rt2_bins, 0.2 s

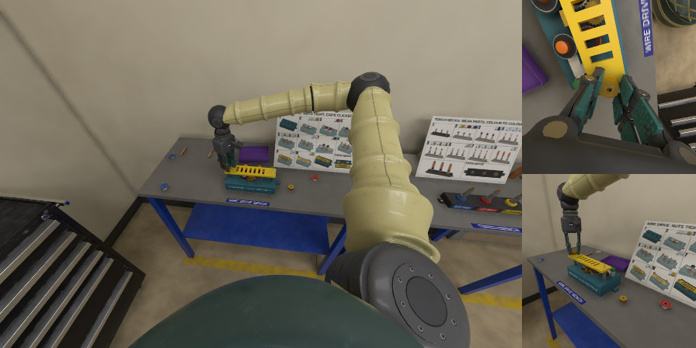R 719 -286 132, -1 0 -100, -28 96 0, 25. Base. Head -35 45. Camera 117 -47 702, 58 -41 -71, -57 -82 0

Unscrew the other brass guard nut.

0 128 128 128 129 128 207 215 128 128 128 128 128
